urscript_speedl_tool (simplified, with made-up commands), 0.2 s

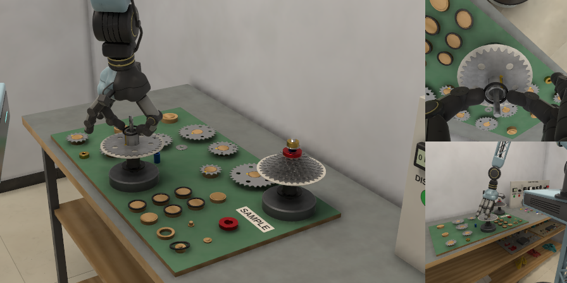R -191 588 1331, 4 98 19, -91 -4 42, 33, tips 0 -30 158, 30 100 173, 0 27 160, -30 108 170. Camera 740, 0 42 91, 100 -1 0

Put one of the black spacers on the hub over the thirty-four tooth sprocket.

speedl(in_tool([-0.005, 0.000, 0.006, 0.01, -0.03, 0.00]), a=5)
rq_move(224)
set_thumb([0.000, 0.000, 0.000])
set_index([0.000, 0.000, 0.000])
set_middle([0.000, 0.000, 0.000])
set_ring([0.000, 0.000, 0.000])
